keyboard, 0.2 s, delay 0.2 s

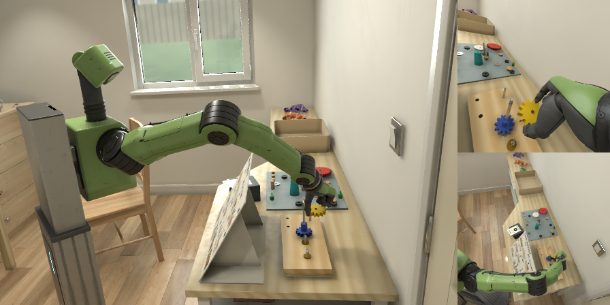R 241 590 1112, -10 97 21, 85 -3 53, 30, tips 15 17 124, 15 79 125, 6 45 62, -10 43 55. Base. Camera 737, -2 32 95, 100 6 0

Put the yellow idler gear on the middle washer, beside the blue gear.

> a11 f20 s2 k2 e1 x15
